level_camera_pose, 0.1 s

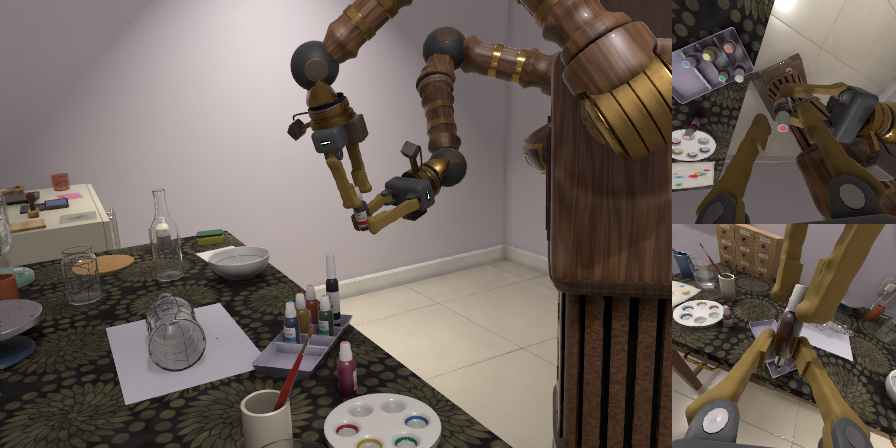R 38 240 948, -74 30 -60, -62 1 78, 23. L 21 185 934, 25 95 18, 38 -27 89, 36. Camera 418, -2 25 97, 100 6 0
R510560487426530440438501578023 L505546483525595518538473589036

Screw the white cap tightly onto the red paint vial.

R510560487426530440438501578000 L505546483525595518538474589009
